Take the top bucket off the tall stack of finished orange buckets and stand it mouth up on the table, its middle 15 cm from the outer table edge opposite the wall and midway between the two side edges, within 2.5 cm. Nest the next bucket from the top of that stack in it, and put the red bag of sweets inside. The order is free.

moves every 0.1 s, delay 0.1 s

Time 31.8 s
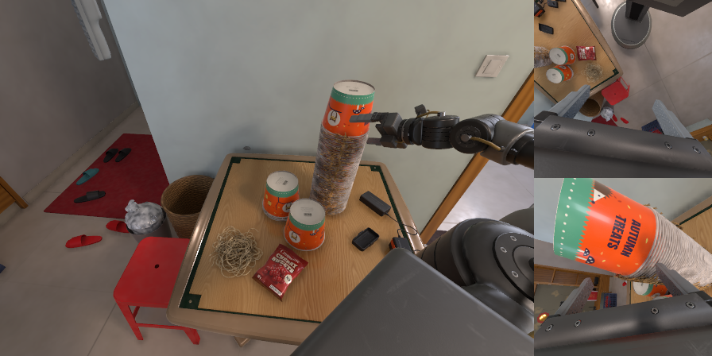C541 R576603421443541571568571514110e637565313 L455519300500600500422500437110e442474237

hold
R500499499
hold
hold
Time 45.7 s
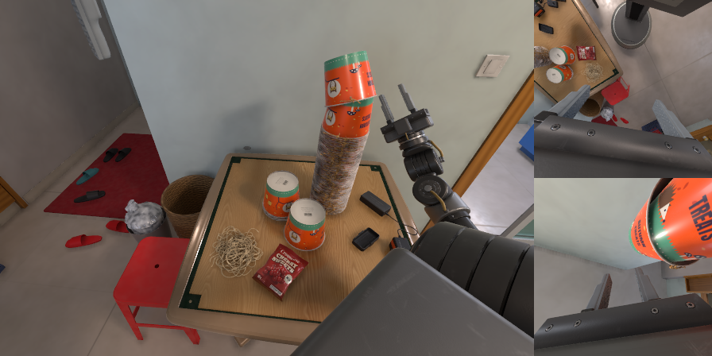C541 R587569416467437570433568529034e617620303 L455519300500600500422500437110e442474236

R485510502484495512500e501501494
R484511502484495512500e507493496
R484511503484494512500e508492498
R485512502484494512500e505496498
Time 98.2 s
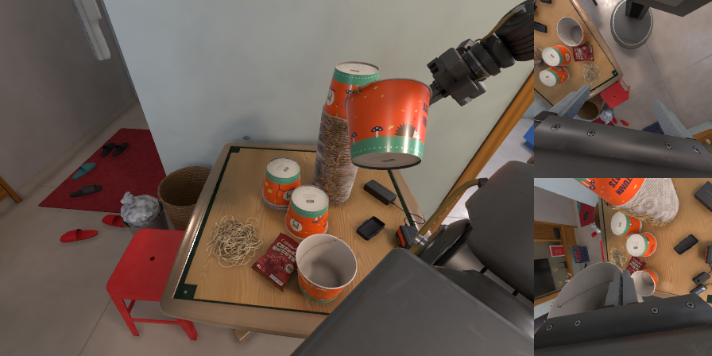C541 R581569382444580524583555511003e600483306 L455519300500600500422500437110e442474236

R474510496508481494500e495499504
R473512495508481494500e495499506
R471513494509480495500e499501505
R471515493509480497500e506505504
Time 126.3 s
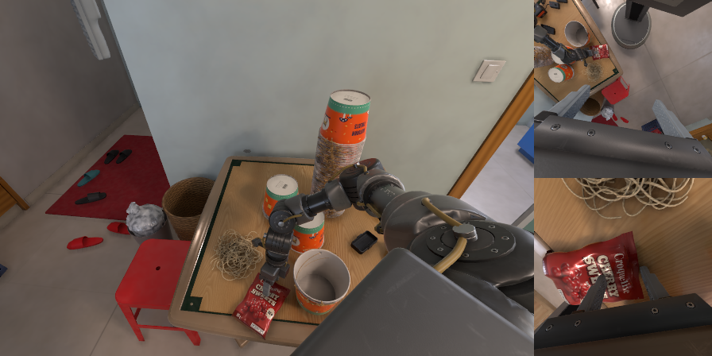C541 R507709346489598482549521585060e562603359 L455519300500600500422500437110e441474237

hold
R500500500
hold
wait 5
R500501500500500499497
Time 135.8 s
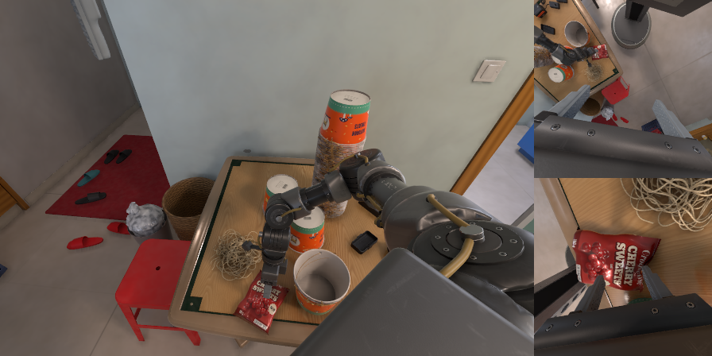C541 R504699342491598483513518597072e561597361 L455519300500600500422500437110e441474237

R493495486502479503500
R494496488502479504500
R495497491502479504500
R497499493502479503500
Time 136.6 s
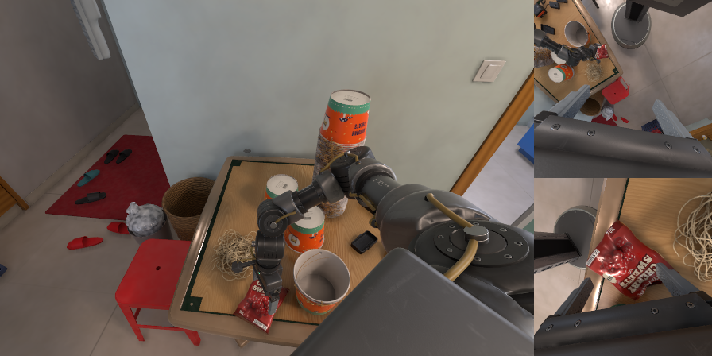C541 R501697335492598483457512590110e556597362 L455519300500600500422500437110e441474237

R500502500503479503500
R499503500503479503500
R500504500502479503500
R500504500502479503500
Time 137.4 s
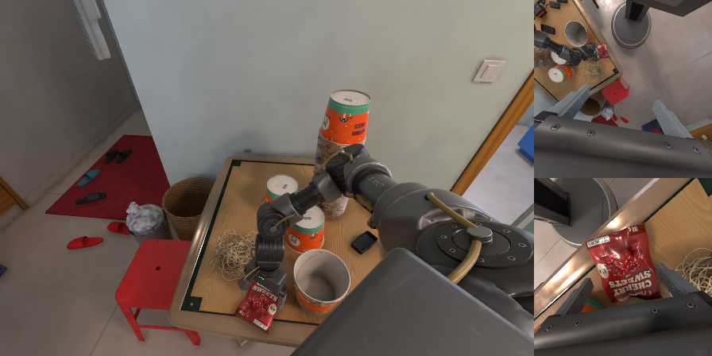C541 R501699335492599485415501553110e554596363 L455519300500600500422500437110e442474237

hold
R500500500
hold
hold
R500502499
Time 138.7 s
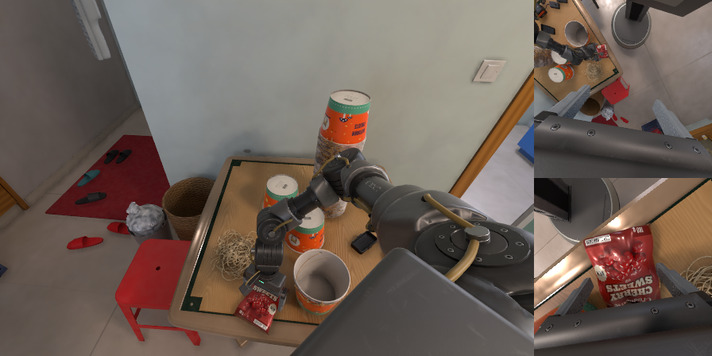C541 R500704334492599485413501549110e552598362 L455519300500600500422500437110e442474237

R499506499
R499506500
R500506500
R500506500
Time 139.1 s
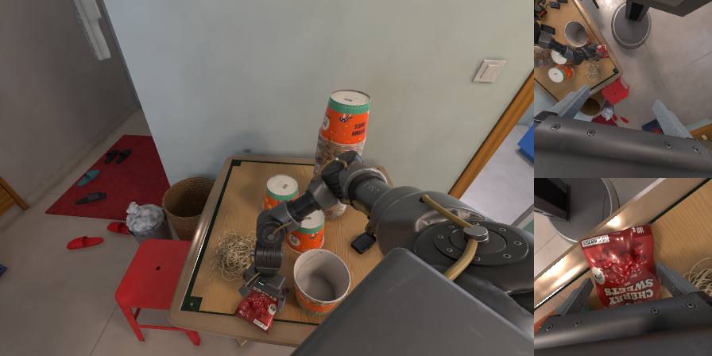C541 R500706334492599485413501549110e551599361 L455519300500600500422500437110e442474237

R500506499
R500507500
R500507500
R500506500
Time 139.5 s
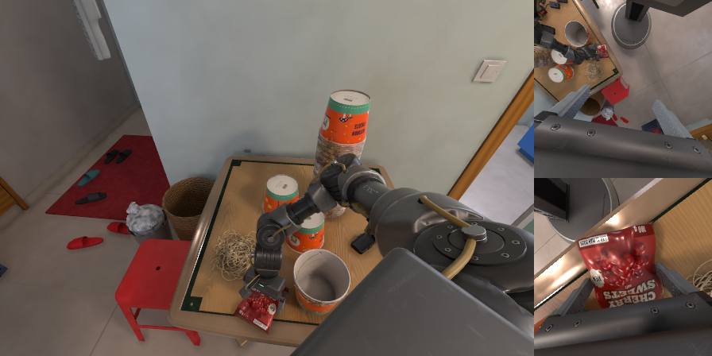C541 R500708334492599485413501549110e551601360 L455519300500600500422500437110e442474237

R500506500
R500506500
R500505500
R500503500
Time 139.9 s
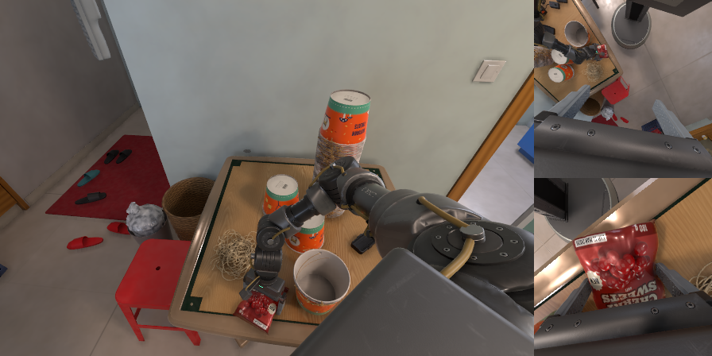C541 R500711334492599485413501549110e550602360 L455519300500600500422500437110e442474237

R501502500
hold
R500500500500500500500
hold
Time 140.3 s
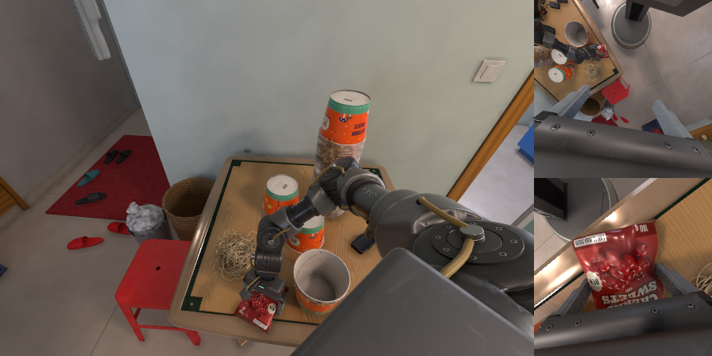C541 R499711334491599485413500549110e550603359 L455519300500600500422500437110e442474237

hold
hold
hold
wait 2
R501500500500500499490
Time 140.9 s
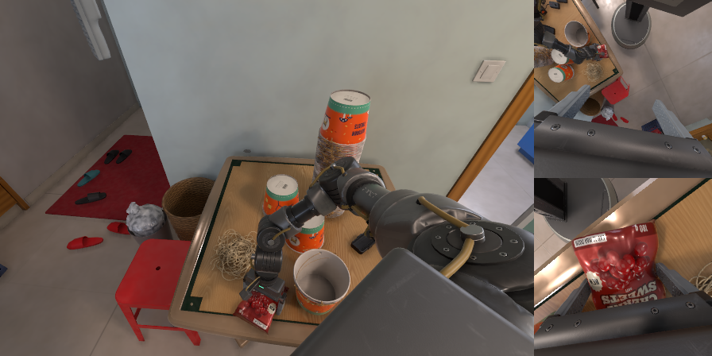C541 R500711334491599485413500549110e551603359 L455519300500600500422500437110e442474237

R501500499500500499490
R501500499500500500490
R500500499500500500490
R500500500500500500490
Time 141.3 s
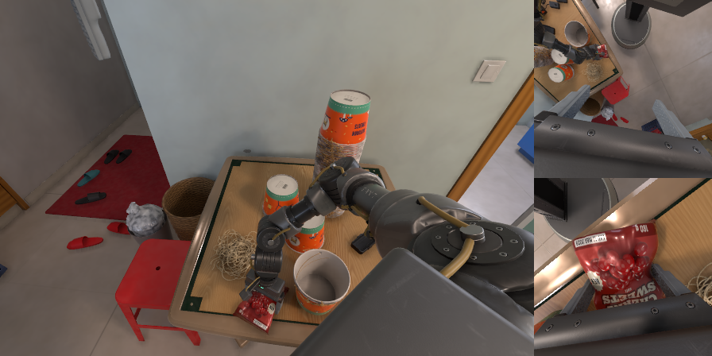C541 R500711334492599485413500549091e551603359 L455519300500600500422500437110e442474237

R500500500500500500490
R500500500500500500490
R500500500500500500490
R500500500500500499490
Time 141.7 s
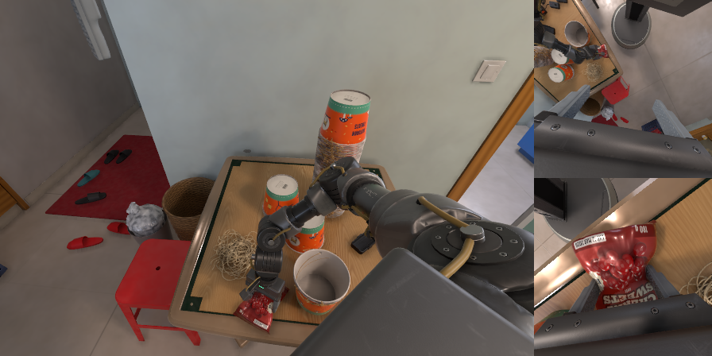C541 R500711334492599485413500549072e551603359 L455519300500600500422500437110e442474237

R500500500500500500490
R500500499500500500490
hold
hold
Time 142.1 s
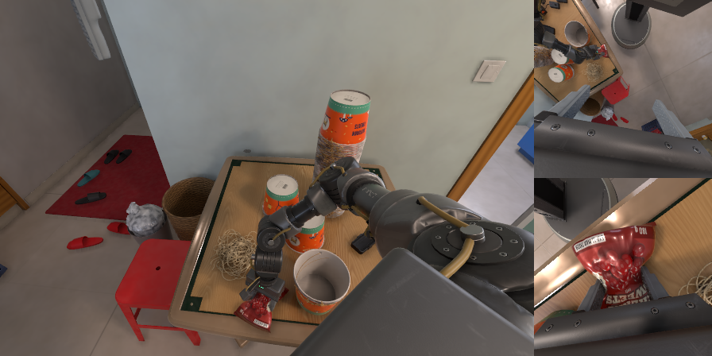C541 R500711334492599486413500549059e551603359 L455519300500600500422500437110e442474237

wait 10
R500500500499500500490
R500500500499500500490
R500500500500500500490
R501500500500500499490
R501500500500500499490
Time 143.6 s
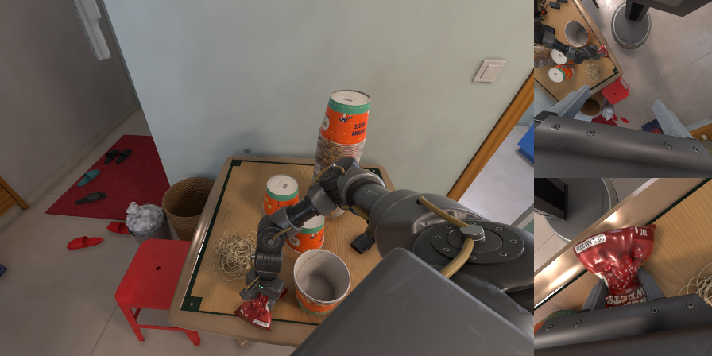C541 R500711334491598485413500549050e551603359 L455519300500600500422500437110e442474237

hold
hold
hold
hold
R500500500
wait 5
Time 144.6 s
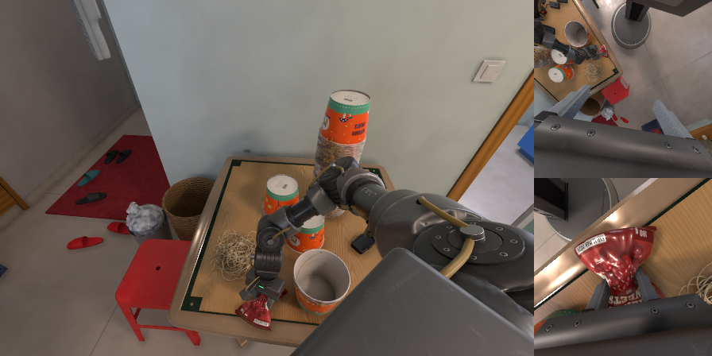C541 R500711334492599485413500549041e550603359 L455519300500600500422500437110e442474237

hold
R499497500
R499493500500500501500
R497487501
R496482501
R494475501
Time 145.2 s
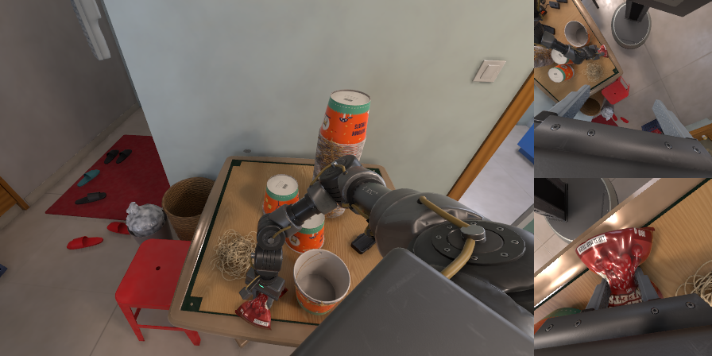C541 R500710334492599485413500549041e551601360 L455519300500600500422500437110e442474237

R493471501
R493468501
R493470501
R496480500
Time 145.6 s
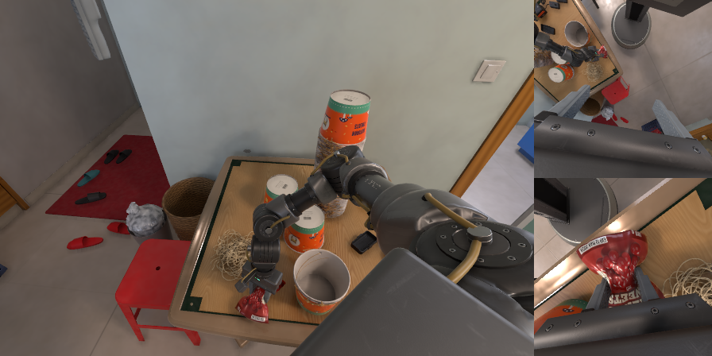C541 R497700335491599485413499549041e551596363 L455519300500600500422500437110e441474237

R498491500
hold
hold
hold
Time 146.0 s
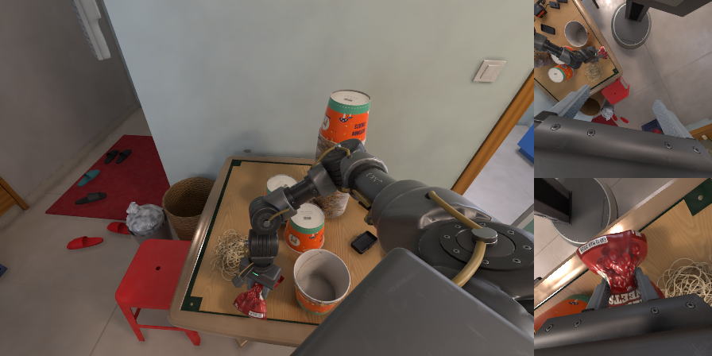C541 R496694335491599485413500549041e551593364 L455519300500600500422500437110e442474237

hold
hold
hold
hold
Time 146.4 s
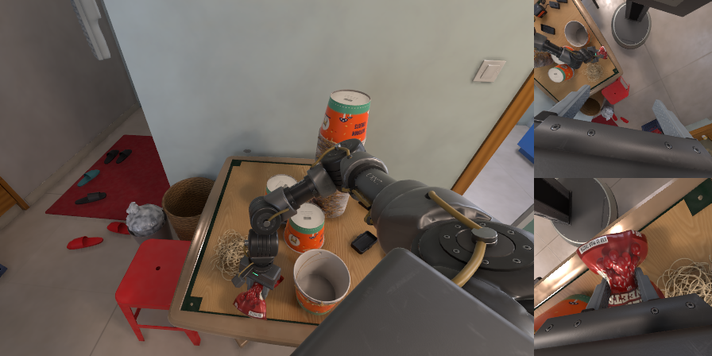C541 R496694335491599485413500549041e551593364 L455519300500600500422500437110e442474237

hold
hold
hold
hold
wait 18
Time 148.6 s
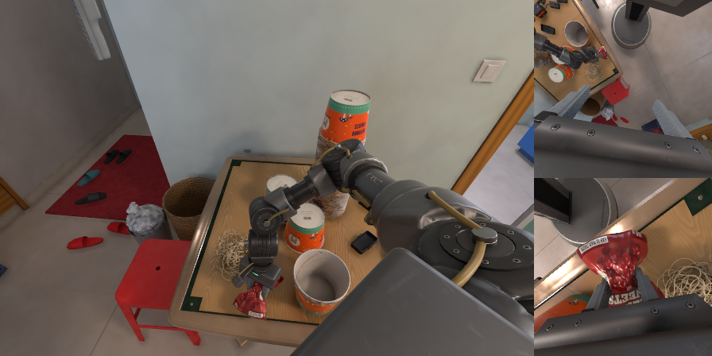C541 R496694335491598485413500549041e551593364 L455519300500600500422500437110e442474237

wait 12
R500498499
R500494500500502499500
R500487500500504498500
R500478501501506497500
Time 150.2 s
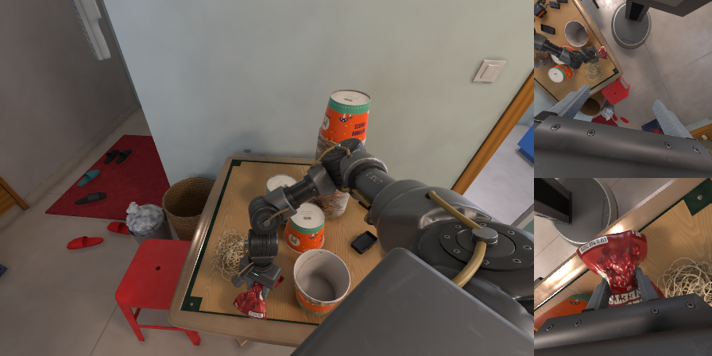C541 R496693335492599485413500550041e551593364 L455519300500600500422500437110e442474236

R501471500501508497500
R501465500502512495500
R502461500502515494500
R502458501502517493500
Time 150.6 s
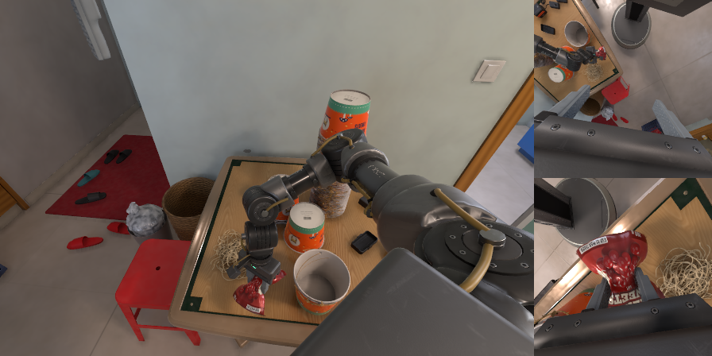C541 R496681335495599488420504561041e550587366 L455519300500600500422500437110e441474236

R505459501502519492500e487467508
R510460501502520492500e486458508
R517463502503520491500e491454508
R524468502502520491500e499461505
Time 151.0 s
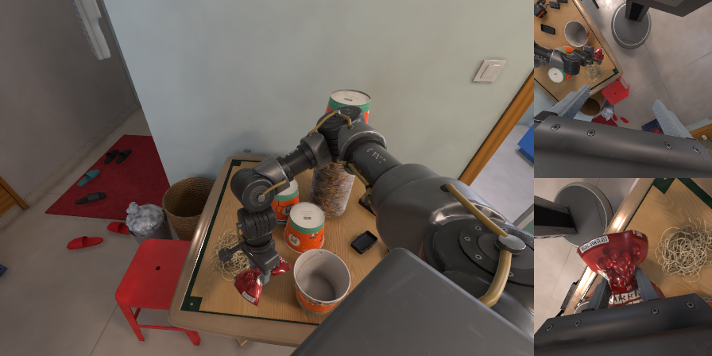C541 R499666335502600491439508578041e546575369 L455519300500600500422500437110e442474236

R528475502502520491500e502466503
R533484503502520492500e510476502
R536491504503521492500e515486501
R540497504503521492500e523494501
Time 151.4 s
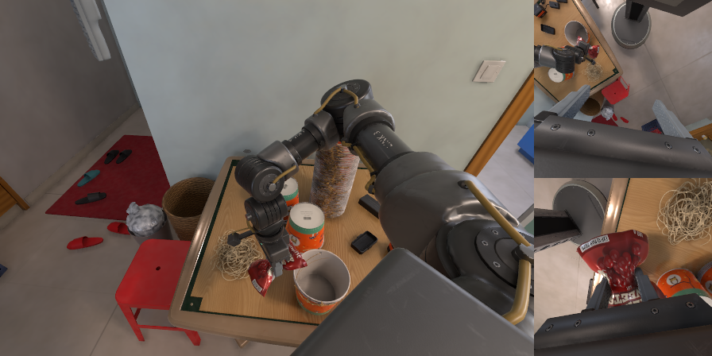C541 R510657337511599493463511592041e546562370 L455519300500600500422500437110e442474237

R540499503503520492500e525498500
R542501503502520491500e526500499
R542501504502520491500e524496499
R541501503502520491500e521491499
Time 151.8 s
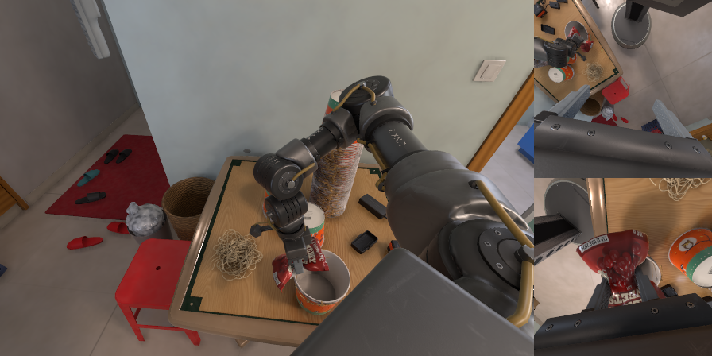C541 R526657338520598492490510599041e556560370 L455519300500600500422500437110e441474236

R539501503503520492500e522493498
R536501502503520492500
R533502502503519492500
R529502501502518492500
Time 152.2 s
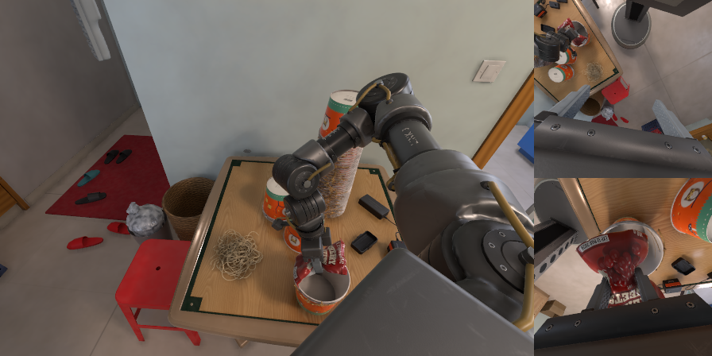C541 R540658339528595489518506598041e565559369 L455519300500600500422500437110e442474237

R523502501502516493500
R517502501502514494500
R511503501502511496500
R505502500501506497500
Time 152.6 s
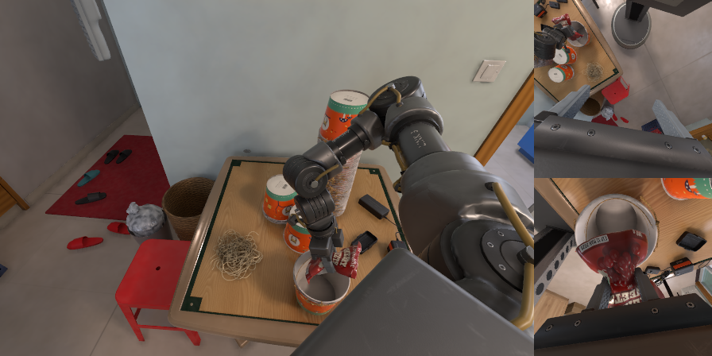C541 R549659339533593485538501592041e571560368 L455519300500600500422500437110e442474237

hold
hold
hold
hold
